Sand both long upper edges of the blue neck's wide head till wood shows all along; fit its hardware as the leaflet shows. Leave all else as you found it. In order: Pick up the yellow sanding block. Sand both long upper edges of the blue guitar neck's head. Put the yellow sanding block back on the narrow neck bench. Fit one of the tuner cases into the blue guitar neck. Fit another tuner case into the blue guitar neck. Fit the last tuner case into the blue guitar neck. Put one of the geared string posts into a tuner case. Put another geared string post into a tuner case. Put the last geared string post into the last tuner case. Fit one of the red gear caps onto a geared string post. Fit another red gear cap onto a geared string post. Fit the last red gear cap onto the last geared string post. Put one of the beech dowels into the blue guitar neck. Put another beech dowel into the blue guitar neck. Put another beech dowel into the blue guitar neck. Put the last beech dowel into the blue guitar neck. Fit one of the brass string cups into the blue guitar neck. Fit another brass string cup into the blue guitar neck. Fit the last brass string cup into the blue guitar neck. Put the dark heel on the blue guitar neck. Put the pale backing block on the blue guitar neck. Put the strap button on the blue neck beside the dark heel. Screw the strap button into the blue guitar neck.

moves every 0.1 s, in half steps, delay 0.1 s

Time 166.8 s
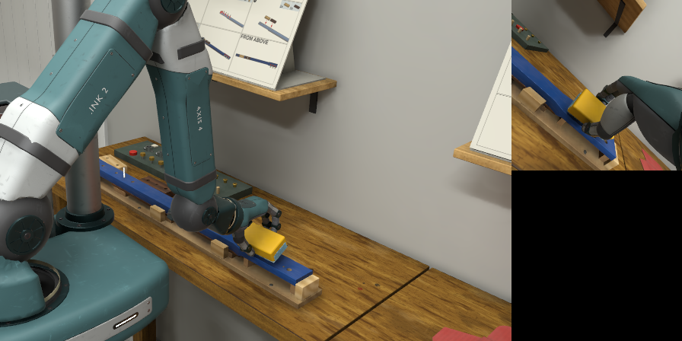C523 R510647506523594524561467572042t515518624i520575625m504576625e464523449

R511486521473500526500
R511488521473500526500
R509490520475500523500
R508490515481500518500
R505492510488500513500
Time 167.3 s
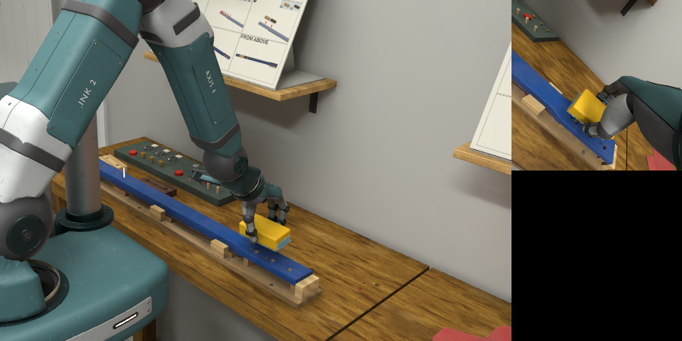C523 R512644511503600503565496576042t515518624i520575625m504576625e462521446

R502496504
R500498500499500501500
R500500500
hold
hold
R500502503496500504500
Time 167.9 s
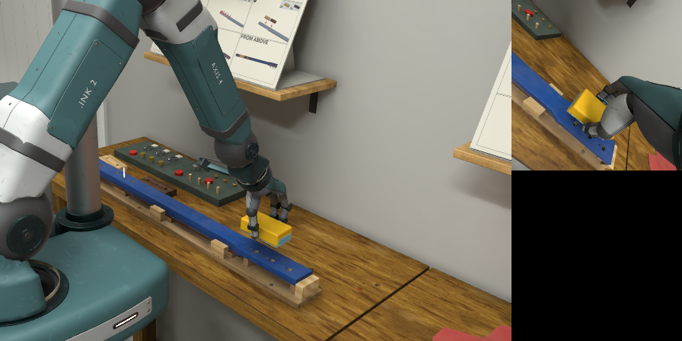C523 R512644511500600500565500576042t515518624i520575625m504576625e462521447

R503504506490502510500
R505508513484502518500
R506512517477502522500
R508514518473502526500
R509516520473504526500
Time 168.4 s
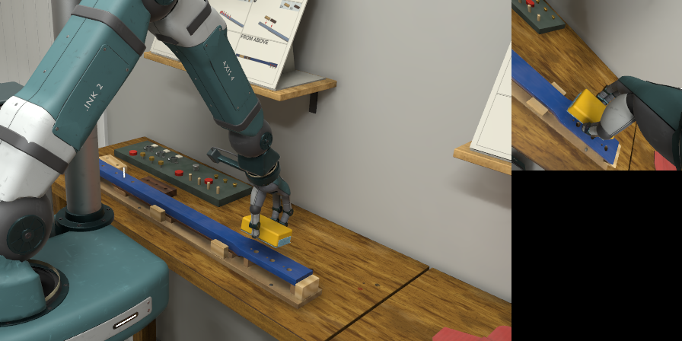C523 R513647514482597481564526572042t515518624i520575625m504576625e465526451

R509516520473504526500
R508516518471504525500
R508516518471504525500
R508516518471504525500
R506516517472504524500
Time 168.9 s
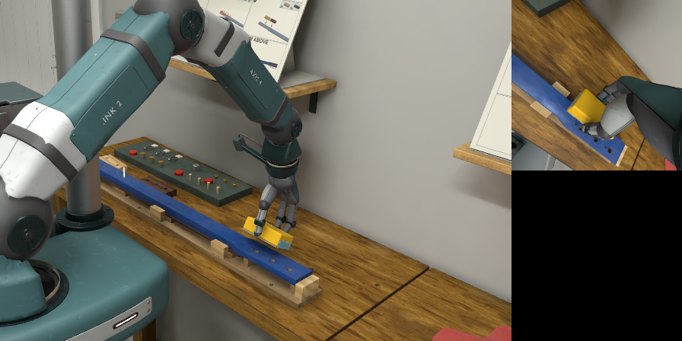C523 R514650518462584461558554561042t515519624i520575625m504576625e473540462

R503516514477504519500t502534490m501488497
R499518504485502513500
R494518497492502506500
R496512496
R499504499500500500500
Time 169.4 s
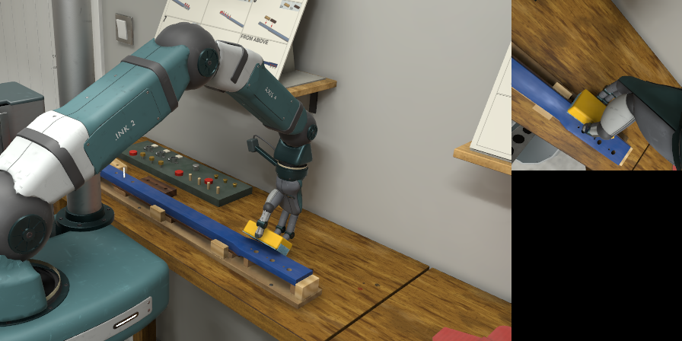C523 R514654519453574453553567552042t514519624i521575625m505576625e477551467

R499502499
hold
R501502496500500500500
R508504486500502500500
R519506474500506500500
R526506464500508500500
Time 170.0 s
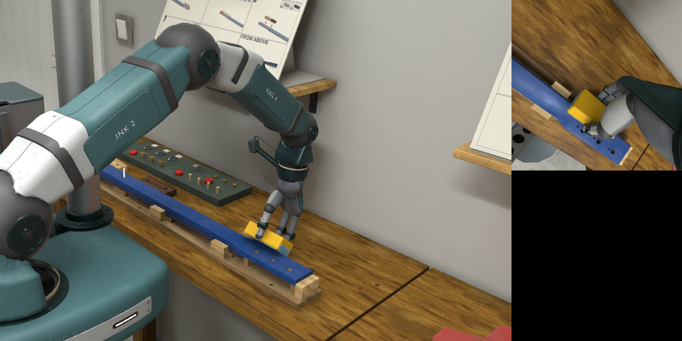C523 R515654517452574453554567551042t514519624i521575625m505576625e478551466

R524508465500508500500
R504508484500502500500
R480508506499496501500
R465508519499492501500
R464508521500492500500t506534490
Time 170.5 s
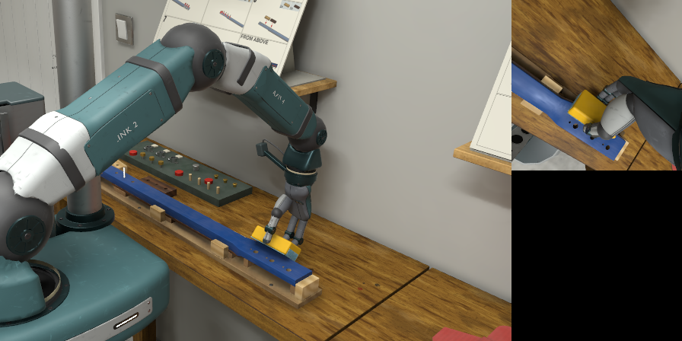C523 R516654516452574454554567551042t511519624i520575625m504577625e478551465

R483508503500498500500
R505508483500504500500
R519508468499508501500t509533490i500478494m500486496
R520508464499508501500
R504508481499502501500
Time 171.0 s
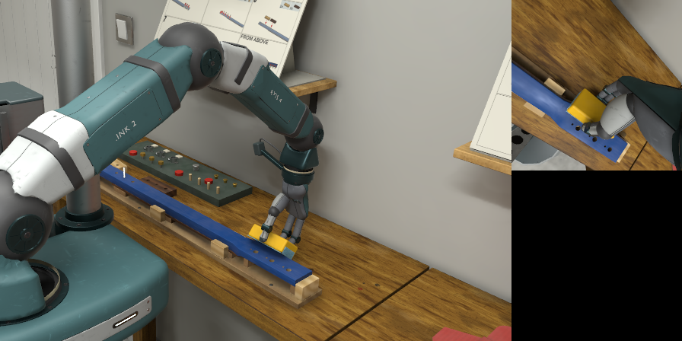C523 R518654515451575455556567550042t517519624i521575625m505576625e479550464

R482508502500496500500m499489497
R467508518500492500500
R464508521499492501500
R483508503499498501500
R505508480499504501500
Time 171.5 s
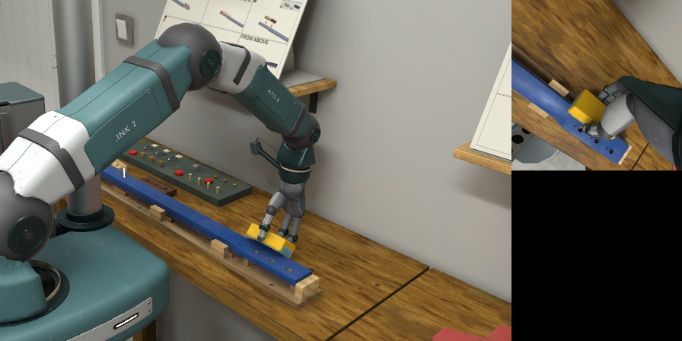C523 R515654517453575453554567551041t515519624i521575625m504576625e477551466

R517508467500508500500
R522510465500508500500
R504510481499502501500
R483508503499496501500t499534490
R467508518499492501500
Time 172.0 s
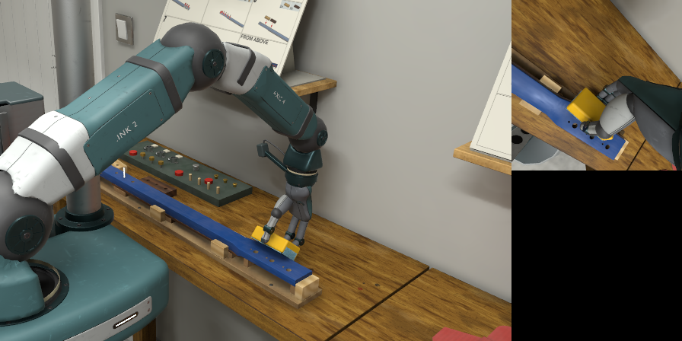C523 R518654515451574454555567550041t517519624i520576625m503575625e479550465

R465508520500492500500
R482508502500498500500
R504508481500504500500
R517510467499508501500
R520510464499506501500
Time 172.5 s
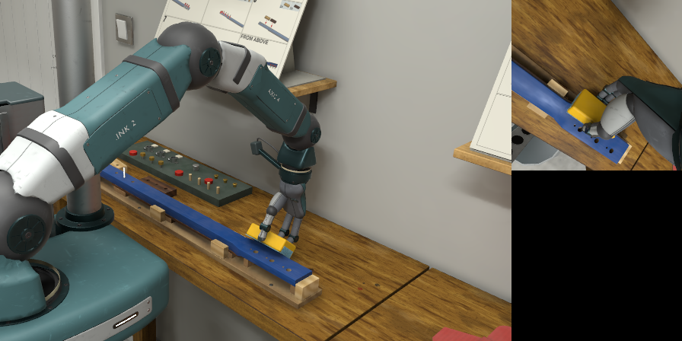C523 R517654515452575454555566550042t516519624i521575625m504576625e478550465

R504510481
R482510502499496501500
R468508517499492501500
R465508520500492500500
R482508502500498500500
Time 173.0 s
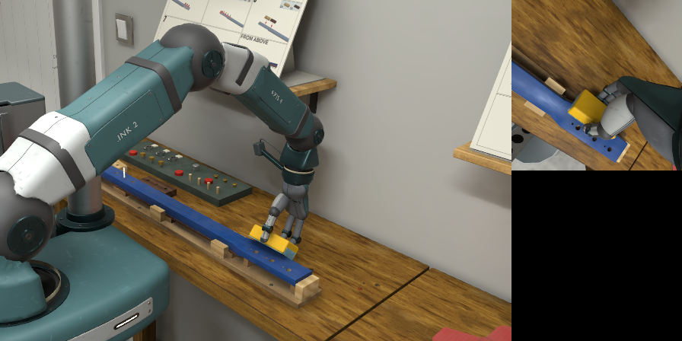C523 R515654518453575453554566552042t511519624i520575625m503577625e478551466

R502508483500504500500
R519508468499508501500
R520508464
R504510481
R480508506500496500500
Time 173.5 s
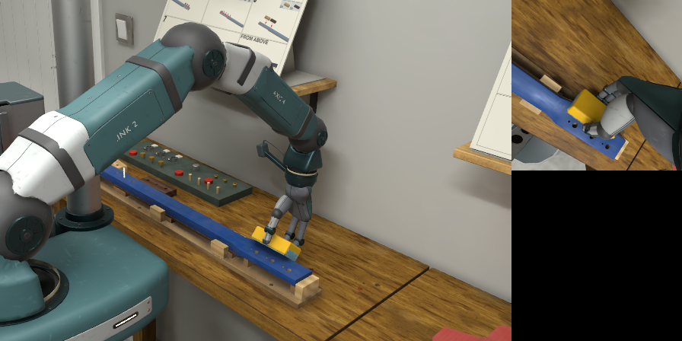C523 R518655514451575455555567550042t514518624i521575625m504576625e479550464

R465508522500492500500
R463508522499492501500
R483508503499498501500t507534490i500478495
R505508480499504501500
R519510468500508500500
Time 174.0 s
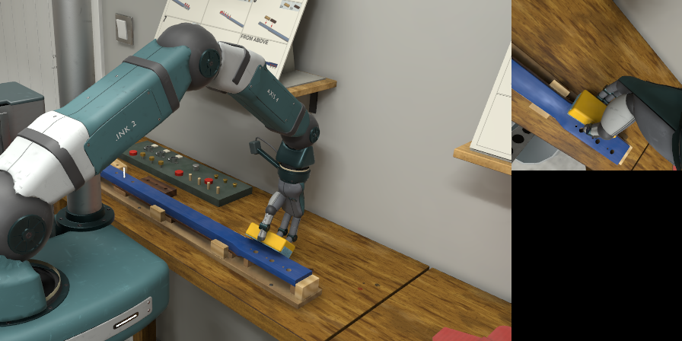C523 R515654517452575453554567551042t514519624i522575625m504577625e478551466

R522510465500508500500
R504510481499502501500
R482510502499496501500
R468508517499492501500
R464508521500492500500
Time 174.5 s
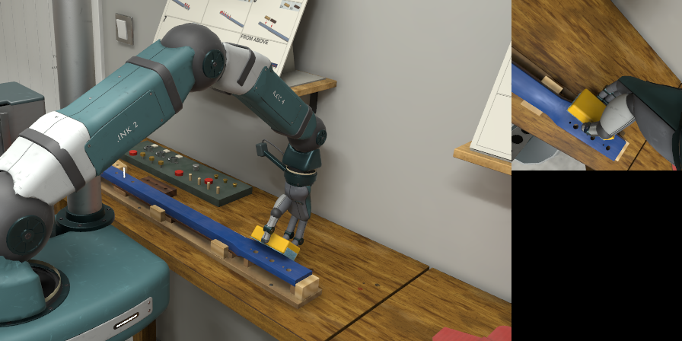C523 R516654517452574453554567551042t513519624i521576625m503577625e478551465

R480508503500498500500
R504508481500504500500
R517508467499506501500
R520510464499506501500
R504510481
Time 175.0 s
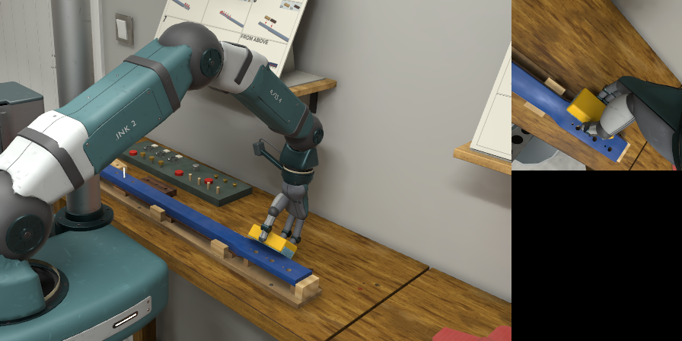C523 R518654515452575454555566550042t518519624i522576625m504576625e479550464

R483508503499498501500
R468508517499492501500
R465508519500492500500
R483508503500498500500
R504508481500504500500
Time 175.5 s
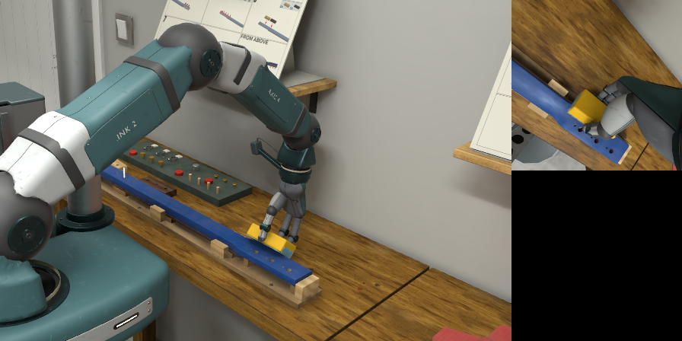C523 R515654518453575453554566552042t513519624i521576625m503577625e477551466

R517508470499506501500
R519510465499506501500
R504510481499502501500
R482510502500496500500t500534489
R467508518500492500500
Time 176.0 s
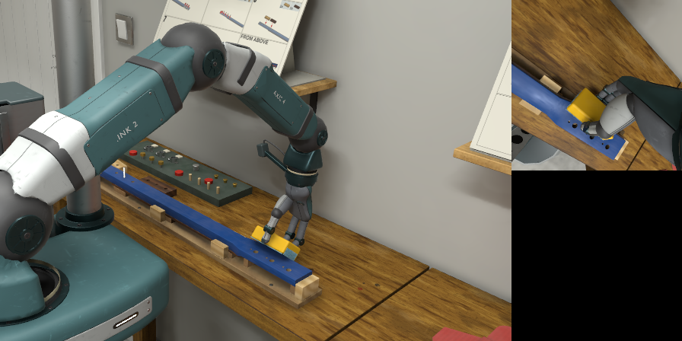C523 R517654516452575454555566551042t514519624i521576625m503576625e479550465

R465508519499492501500
R483510503499498501500
R508508480499504501500
R519510465500508500500
R520510464500508500500
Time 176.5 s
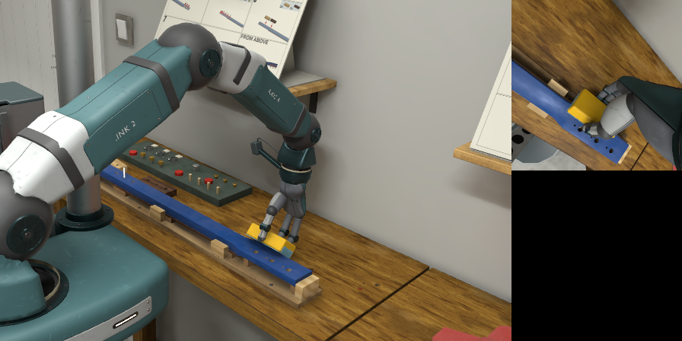C523 R516655516452575454555566550042t518519624i523576625m504577625e478550465

R505508480499502501500
R486508500499496501500t500533490i498477494
R471508516500492500500
R465508520500492500500
R482508505499498501500
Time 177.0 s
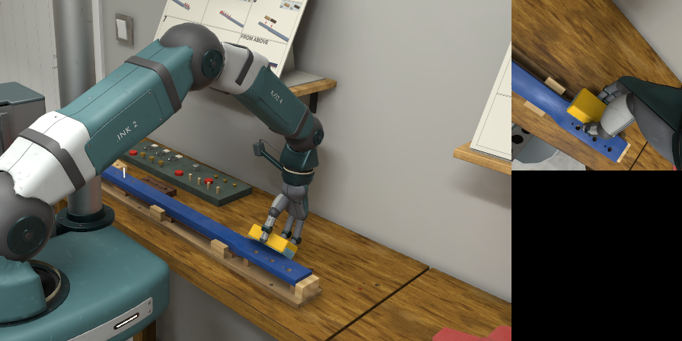C523 R515655517453575453554566552042t513519624i521576625m503578625e478550466

R504508484499504501500t506533490m502486497
R517508470500506500500
R519508465500506500500
R504508481
R484508502499498501500
